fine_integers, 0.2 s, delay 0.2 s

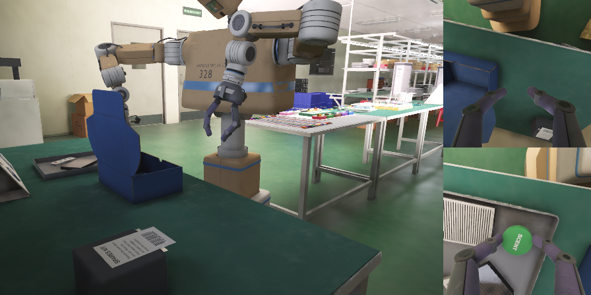R 258 -369 843, 0 0 -100, 14 99 0, 47, tips 0 -32 146, 0 32 146. L 350 156 993, 24 -18 -96, 3 98 -17, 34, tips 0 25 146, 0 -25 147. Base. Camera 1079 651 1159, -81 -53 -23, -55 83 1
25808,-36851,84295,-2220,-31321,9,4698,0,-3158,14576,0,3200,14635,34986,15571,99293,83,28877,-2575,3418,0,2538,14588,0,-2540,14652,0,0,0

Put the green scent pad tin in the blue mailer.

26531,-34454,90142,146,-31424,-49,3224,0,-1724,14266,0,1197,14136,34935,15582,99310,85,28872,-2571,3418,0,2537,14593,0,-2530,14658,-4,-1,-3
